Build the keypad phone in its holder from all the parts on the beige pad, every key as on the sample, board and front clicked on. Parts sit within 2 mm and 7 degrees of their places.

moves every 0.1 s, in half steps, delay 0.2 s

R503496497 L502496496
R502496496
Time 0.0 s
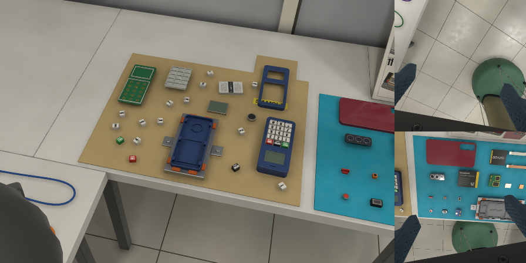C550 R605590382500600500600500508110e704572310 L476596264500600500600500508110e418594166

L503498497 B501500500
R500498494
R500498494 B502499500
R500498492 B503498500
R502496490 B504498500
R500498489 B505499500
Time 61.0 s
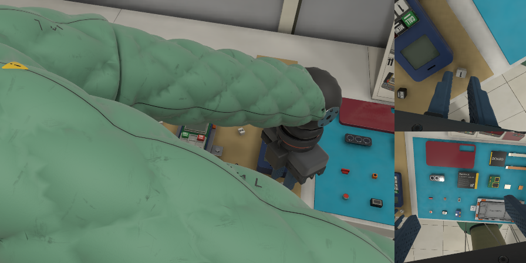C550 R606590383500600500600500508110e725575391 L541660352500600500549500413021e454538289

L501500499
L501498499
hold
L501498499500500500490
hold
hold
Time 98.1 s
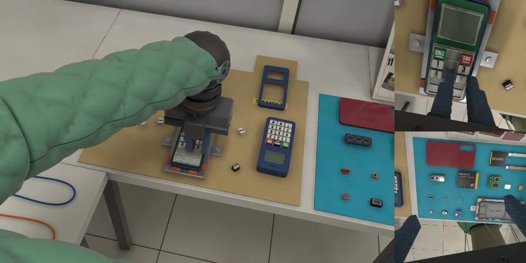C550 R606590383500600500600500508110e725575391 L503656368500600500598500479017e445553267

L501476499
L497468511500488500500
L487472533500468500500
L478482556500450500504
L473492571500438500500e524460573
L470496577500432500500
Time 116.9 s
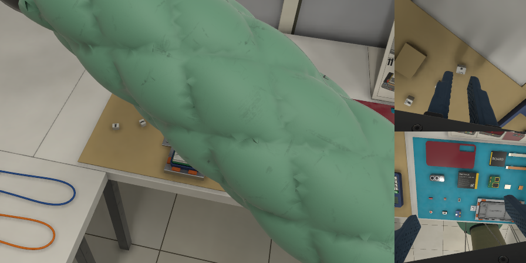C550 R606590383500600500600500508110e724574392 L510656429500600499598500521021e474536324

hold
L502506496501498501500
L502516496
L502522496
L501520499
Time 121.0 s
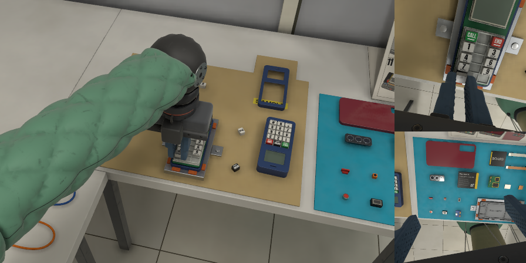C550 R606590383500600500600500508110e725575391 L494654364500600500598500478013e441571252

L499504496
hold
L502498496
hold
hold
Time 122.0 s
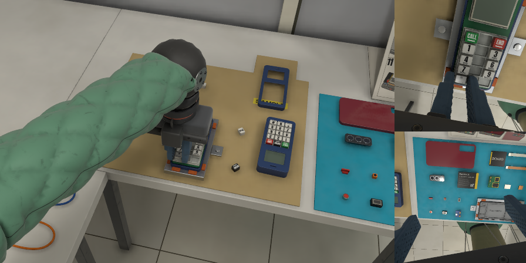C550 R606590383500600500600500508110e725575391 L494657364500600500597500477017e441570253

L500474497
L501468510500512500500
L503472533500534500500
L503480554500554500504
L506490568500568500500
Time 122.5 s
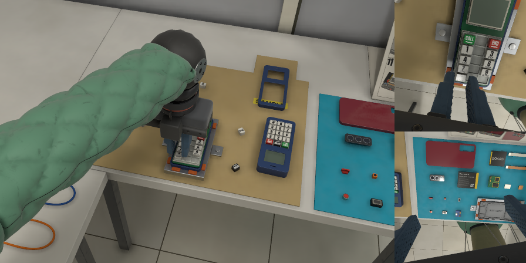C550 R606590382500600500600500508110e725575391 L494652366500600500596500471017e442568254

L507496575500576500500
L505496577500576500500e533450603
L504494575501574499500
L505494577503576500500
L505496574501574501500
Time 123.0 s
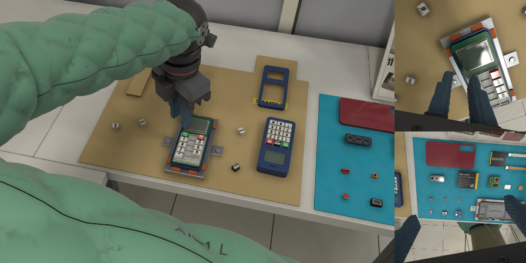C550 R606590383500600500600500508110e725575391 L495651385500600499560499420021e448546276

L507496572501572501500
L506502563501562499500
L504510548501550499500
L502518531501534501500
L501518516501516501500
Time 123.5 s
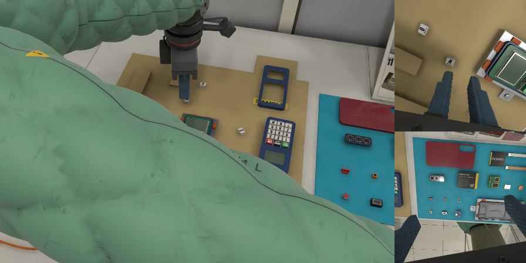C550 R606590383500600500600500508110e725575391 L496652404500600500501500400021e456541295

L500512503
hold
hold
L501496499500502500500
hold
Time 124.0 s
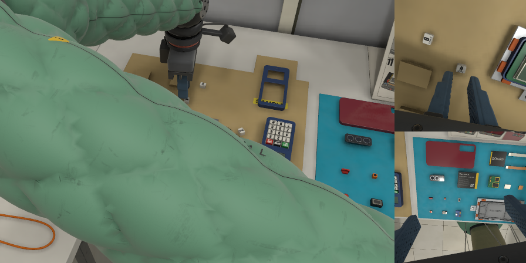C550 R606590383500600500600500508110e725575391 L496656407500600500490500400021e457542301

hold
hold
L504506496
L504516496
L504522496
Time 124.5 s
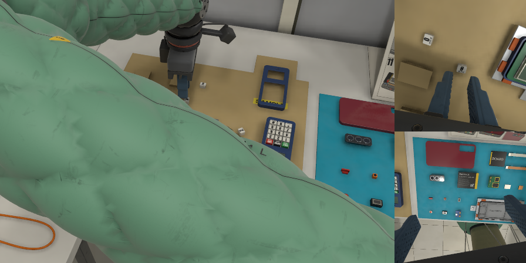C550 R606590383500600500600500508110e725575391 L496656408500600500489500401021e457542301

L501520499
L501514499
L503506497
L503500497
L503496497501500501490
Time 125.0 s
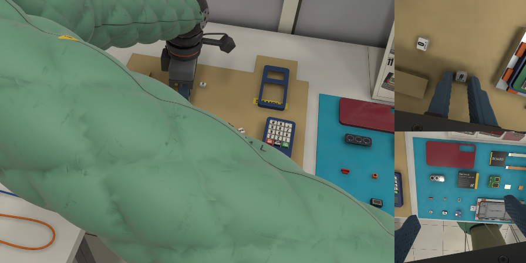C550 R606590383500600500600500508110e725575391 L496662408500600500489500401021e458544303

hold
L501496499
hold
L501494499
L502482496
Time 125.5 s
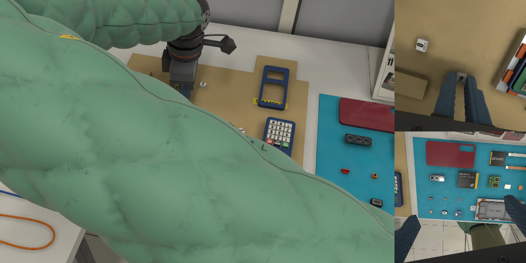C550 R606590383500600500600500508110e725575391 L496662407499600500489500401013e458544303

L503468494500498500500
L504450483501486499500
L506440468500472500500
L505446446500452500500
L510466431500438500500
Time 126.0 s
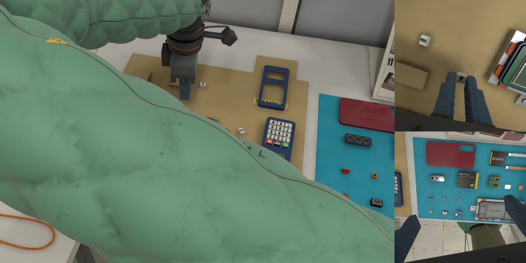C550 R606590383500600500600500508110e725575391 L496655405500600501497501400013e457542300

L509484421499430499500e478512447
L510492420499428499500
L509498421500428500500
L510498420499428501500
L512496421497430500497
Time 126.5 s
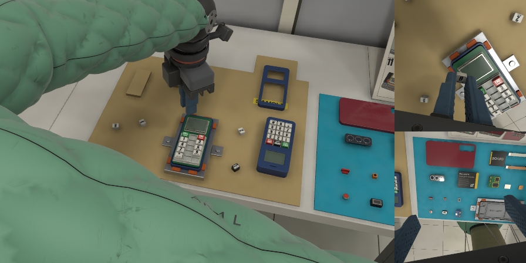C550 R606590383500600500600500508110e725575391 L498649387500600501553501415013e451543282

L510496423499430499500
L509498430500438500500e481548447
L508500438500446500500e484552453
L508506452500458500500e489540467
L504512466500470500500e495528486
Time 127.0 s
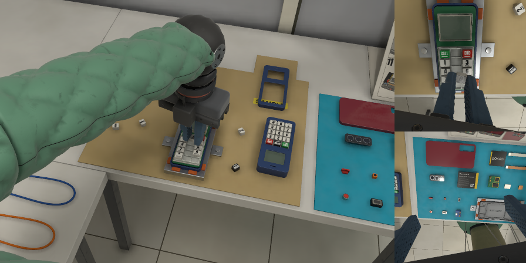C550 R606590383500600500600500508110e725575391 L501650368500600501592501461013e445553263

L501514480497484500500e499508501
L502514490
L502506496
hold
hold
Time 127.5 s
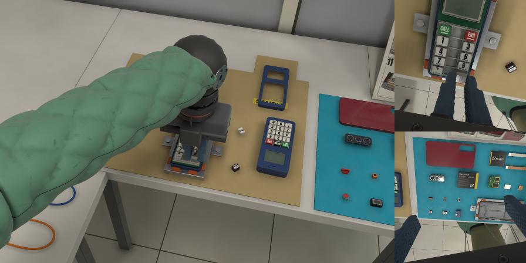C550 R606590383500600500600500508110e725575391 L502654362500600500598500478013e442563256

hold
hold
L500498497
L500500497
L500504497
L500506497
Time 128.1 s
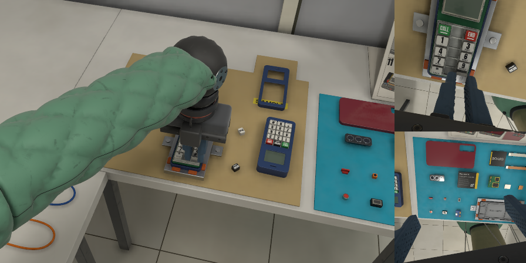C550 R606590383500600500600500508110e725575391 L502654362500600500598500478013e442562256

L502506496
L502504496
L502502496
hold
hold
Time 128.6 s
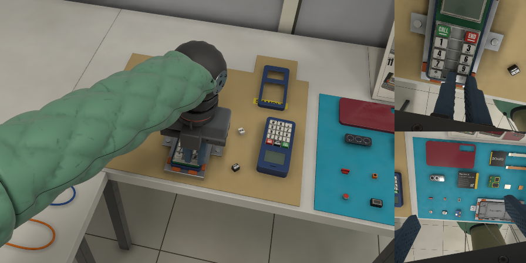C550 R606590383500600500600500508110e725575391 L502656362500600500598500478013e443562257

L500498497501500501504
hold
hold
hold
L502488496
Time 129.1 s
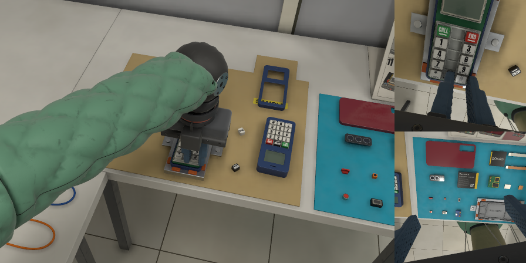C550 R606590383500600500600500508110e725575391 L502656362499600500598501478017e443562257

L502476496500502500500
L507470496500520500500
L516472496500548500500
L524480497500574500504
L528490498500590500500
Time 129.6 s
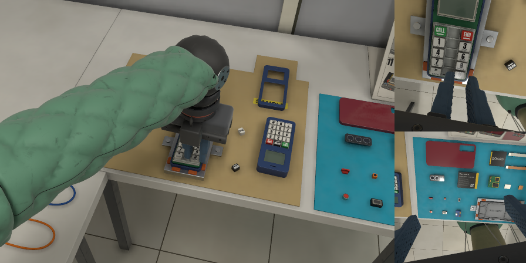C550 R606590383500600500600500508110e725575391 L502653362500600501595500468017e442562256

L530494500500596500500e510462537
L531496498500600500500e510466537
L530496497500600500500e511468539
L530496497501598501500e513472540
L531498498501598501500e513472540
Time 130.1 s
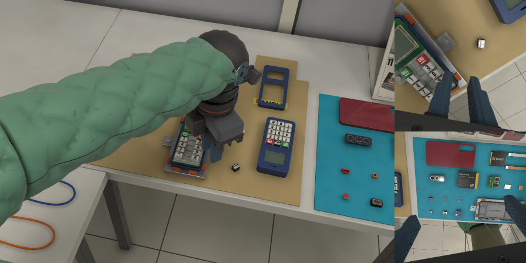C550 R606590383500600500600500508110e725575391 L510651363500600500539500408021e444555262

L531498498500598500500e514472542
L531500498500598500500e513474540
L530502500500594500500e511476539
L524506497500580500500
L520510498500568500500
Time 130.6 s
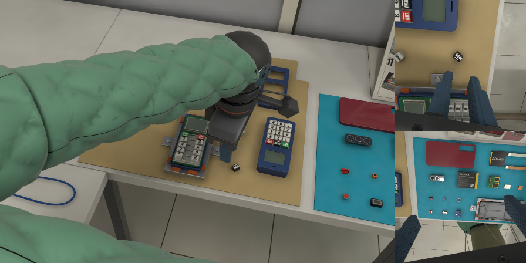C550 R606590383500600500600500508110e725575391 L518652363500600500453500412021e447548269

L516512499500548500500
L509514498500524500500
L504512499500510500500
L501504499
hold
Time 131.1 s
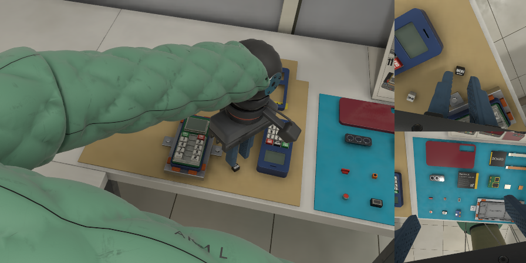C550 R606590383500600500600500508110e725575391 L521656363500600500419500442021e448545275

hold
L502506496
L502516496
L500522497
L501520499
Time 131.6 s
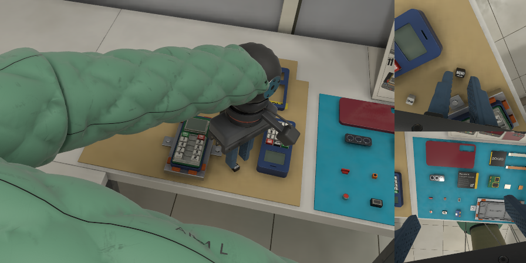C550 R606590383500600500600500508110e725575391 L521658363500600500418500442021e449546276

L501514499
L502506496
hold
L501496499
hold
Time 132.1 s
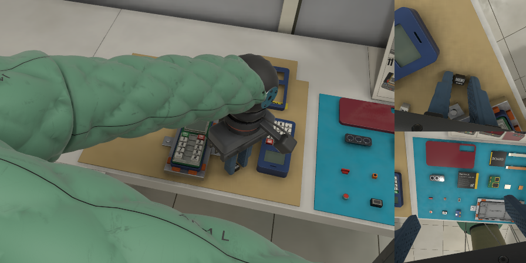C550 R606590383500600500600500508110e725575391 L521662363500600500418500442021e449546279

L501496499501500501490
hold
hold
hold
L501494499
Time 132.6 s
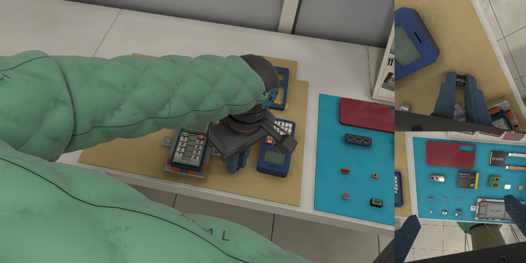C550 R606590383500600500600500508110e725575391 L521662363499600500418500442012e449546279

L501484499
L501470499500496500500
L496456501500476500500
L487448507500454500500e495502483
L478456512500432500500e496502487
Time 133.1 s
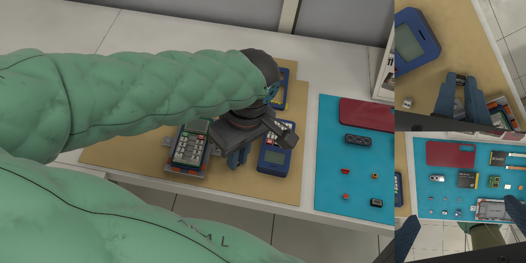C550 R606590383500600500600500508110e725575391 L521658363499600500420500440013e449546277

L474470516500416500500
L474482516500410500500
L474486519500408500500
L472490517500406500500
L472492517500406500500
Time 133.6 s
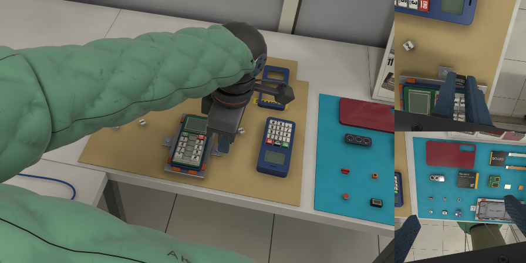C550 R606590383500600500600500508110e725575391 L515650367500600500478500402013e448546272

L474496516500408500500e504496516
L472496517500408500500
L472498517501408501500
L474496516501412501500
L477496513500418500500
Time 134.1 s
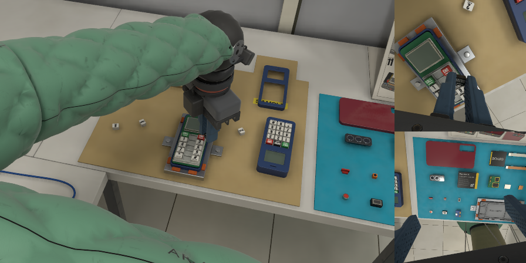C550 R606590383500600500600500508110e725575391 L507650372500600500560500420013e448545272

L481498512500430500500
L484502509500444500500
L488508505500458500500
L494512503501476501500
L499512499
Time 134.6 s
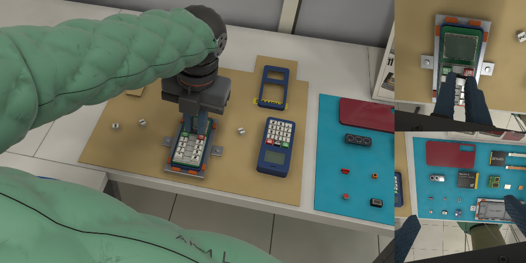C550 R606590383500600500600500508110e725575391 L501651376500600500596500472013e449543273

L500508497
hold
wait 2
L503496497
L503498497499498499500
L503502497
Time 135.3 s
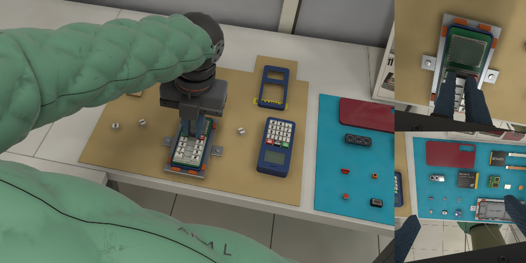C550 R606590383500600500600500508110e725575391 L501653377499600500598501478013e449543274

L501506499
L500506497
L502504496
hold
hold
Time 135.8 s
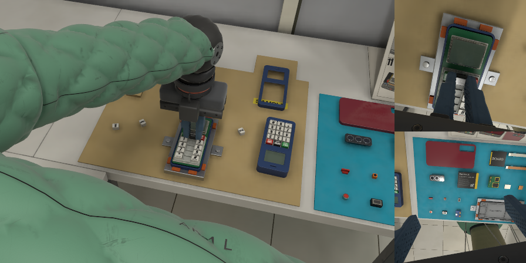C550 R606590383500600500600500508110e725575391 L501655377500600500598500479013e449543275

hold
L501498499500500500504
hold
hold
hold
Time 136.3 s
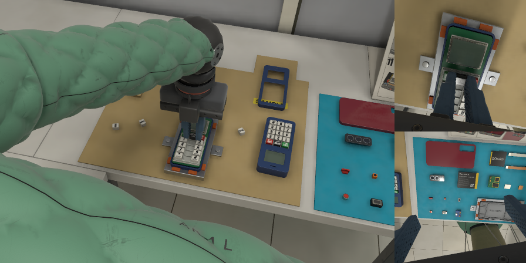C550 R606590383500600500600500508110e725575391 L501655377500600500598500479017e449543275

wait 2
L501490499
L501484499503500500503
hold
L502492496500500500500
L502500496
L501504499
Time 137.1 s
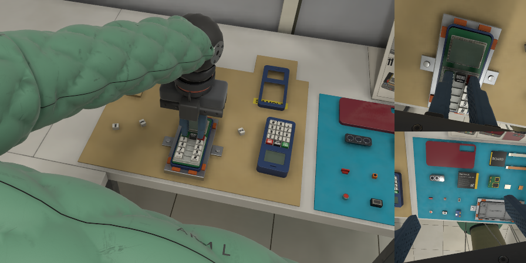C550 R606590383500600500600500508110e725575391 L501654377500600501598500479020e449543274

L501504499
hold
hold
L500496497500500500491
hold
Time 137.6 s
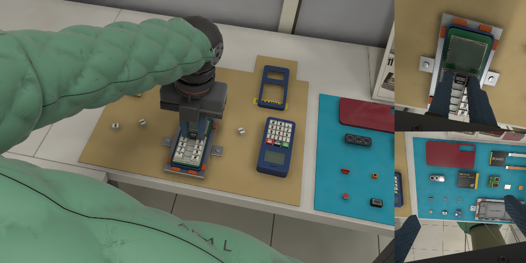C550 R606590383500600500600500508110e725575391 L501655377500600500598500479020e449543275

hold
hold
L503496497
hold
hold
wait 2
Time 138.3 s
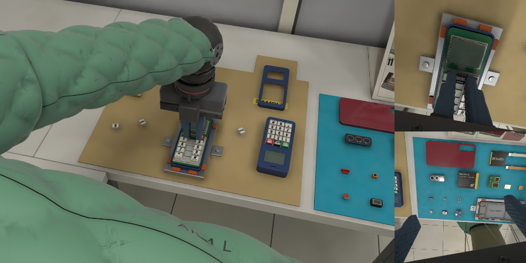C550 R606590383500600500600500508110e725575391 L501655377500600500598500479013e449543275

hold
L501494499
hold
hold
L502498496
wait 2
L501496499
